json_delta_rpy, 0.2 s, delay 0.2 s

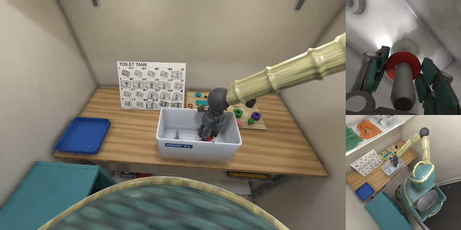R 545 -45 114, 0 0 -100, 63 -77 0, 56. Base. Camera 124 20 704, 63 17 -75, 26 -97 0

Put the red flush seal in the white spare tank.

{"arm": {"position": {"x": 0.0, "y": 0.1, "z": -1.2}, "grip": 0.40}}
